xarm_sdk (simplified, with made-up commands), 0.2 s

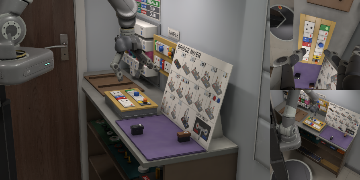R 401 355 145, 2 3 -100, 65 76 3, 58, tips 0 -42 176, 30 124 158, 0 40 178, -30 124 158. Base. Camera 1068 -1284 633, -35 89 -30, 93 36 0
arm.set_servo_cartesian([400.6, 354.6, 145.4, 178.1, -0.2, 139.6])
arm.set_gripper_position(326)
arm.move_thumb(0.0, -41.8, 175.9)
arm.move_index(30.3, 124.1, 157.6)
arm.move_middle(0.0, 40.0, 177.7)
arm.move_ring(-30.3, 123.6, 158.1)
base.move(0.0, 0.0, 0.0)

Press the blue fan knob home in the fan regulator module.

arm.set_servo_cartesian([382.3, 337.9, 177.3, 178.4, -0.1, 139.7])
arm.set_gripper_position(336)
arm.move_thumb(0.0, -43.0, 175.9)
arm.move_index(30.3, 125.0, 157.3)
arm.move_middle(0.0, 39.7, 177.6)
arm.move_ring(-30.3, 124.9, 157.5)
base.move(-0.2, 0.0, 0.0)
